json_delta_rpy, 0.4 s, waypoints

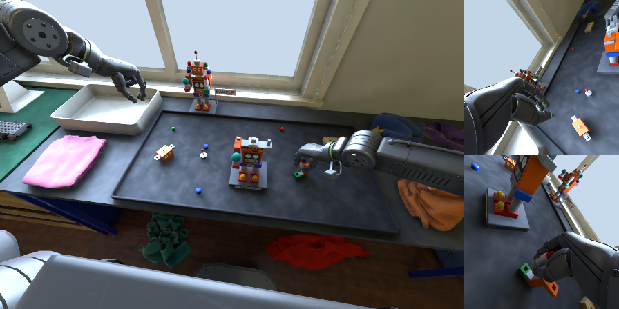R 484 -177 68, 0 0 -100, 71 70 0, 8, tips 12 29 104, 21 50 106, 5 49 104, -9 36 47, -18 35 43. L 496 321 281, 0 0 -100, -87 49 0, 6, tips 13 -30 105, 20 -48 106, 5 -49 105, -8 -34 56, -18 -33 50. Base. Camera 128 11 555, 61 9 -79, 14 -99 0

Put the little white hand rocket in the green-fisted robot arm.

{"right": {"position": {"x": -2.2, "y": 2.5, "z": -10.4}, "rotation": {"roll": 0.0, "pitch": 0.0, "yaw": 0.8}, "grip": 0.00, "thumb": {"thumb_x": 2.0, "thumb_y": 9.2, "thumb_z": -3.2}, "index": {"index_x": -1.4, "index_y": -7.3, "index_z": -3.0}, "middle": {"middle_x": 0.0, "middle_y": -2.5, "middle_z": -1.1}, "ring": {"ring_x": -0.3, "ring_y": -0.2, "ring_z": -0.2}, "little": {"little_x": 0.3, "little_y": 0.0, "little_z": -0.1}}, "left": {"position": {"x": -0.3, "y": 0.0, "z": 0.1}, "rotation": {"roll": 0.0, "pitch": -0.1, "yaw": 0.0}, "thumb": {"thumb_x": 0.1, "thumb_y": -0.1, "thumb_z": 0.0}, "middle": {"middle_x": 0.0, "middle_y": 0.7, "middle_z": 0.5}, "ring": {"ring_x": 0.0, "ring_y": -0.1, "ring_z": 0.0}, "little": {"little_x": 0.1, "little_y": 0.0, "little_z": 0.1}}, "base": {"forward": -0.1, "left": 0.0, "turn_left": 0.0}}
